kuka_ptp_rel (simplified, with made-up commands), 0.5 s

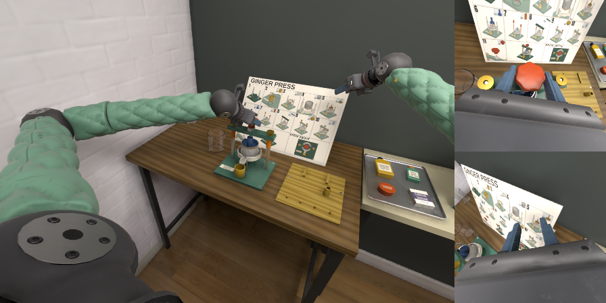R joints 84 4 -68 57 -103 51 -6, 1058 249 319, 47 65 -60, 81 -58 1, 39. L joints 52 80 -52 122 -133 53 50, 765 481 222, 80 -2 -60, -3 -100 1, 55. Torso joints 721. Base. Head 41 35. Camera 130 64 610, 62 53 -58, 65 -76 0

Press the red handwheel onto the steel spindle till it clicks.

R: PTP_REL {A1 0.01, A2 -0.27, A3 0.03, A4 -0.54, A5 0.14, A6 0.00, A7 -0.33}
L: PTP_REL {A1 -0.23, A2 -0.25, A3 -0.11, A4 -0.40, A5 -0.21, A6 -0.27, A7 -0.06}
L: GRIP(42.1)
